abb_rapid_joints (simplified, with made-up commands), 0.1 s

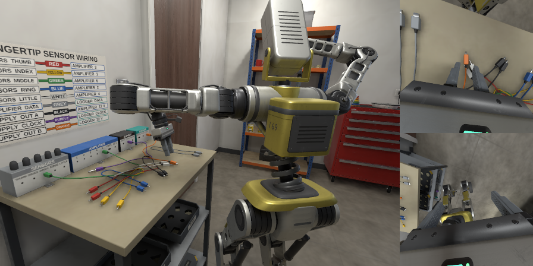R joints 151 48 -108 114 -42 100 -115, 290 -180 352, 0 0 -100, 0 -100 0, 110. L joints 71 100 -84 120 104 -81 -103, 259 382 59, -16 -26 -95, -86 50 0, 29. Torso joints 375. Base. Camera -596 425 388, 94 -20 -27, -20 -98 4
T_ROB_R: MoveAbsJ [151.1,47.5,-107.8,114.5,-41.8,100.3,-115.0], v10, fine, tool0;
T_ROB_R: g_MoveTo 110.0;
T_ROB_L: MoveAbsJ [71.1,99.7,-83.7,120.1,104.3,-81.3,-102.7], v10, fine, tool0;
T_ROB_L: g_MoveTo 28.9;
Set_torso [374.7];
Set_base [0.0,0.0,0.0];

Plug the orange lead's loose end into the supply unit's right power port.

T_ROB_L: MoveAbsJ [70.6,100.2,-84.1,121.2,104.1,-79.6,-99.8], v50, fine, tool0;
T_ROB_L: g_MoveTo 25.9;
Set_base [0.1,0.2,0.0];
